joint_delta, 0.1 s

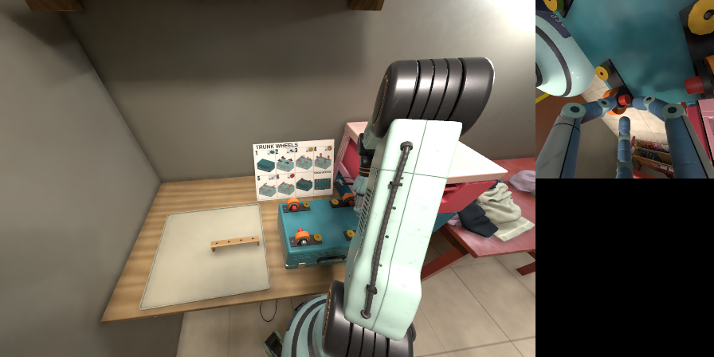R joints 59 23 109 -8 70 35, 123 -337 222, -42 25 -88, -7 -97 -24, 28, tips 0 -22 147, 18 11 146, -20 11 147. Torso joints 282. Base. Camera 38 160 757, 58 -44 -69, -60 -80 0

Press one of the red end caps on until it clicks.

R502475494505499470536t500476500i521512500m480512500 B500500500
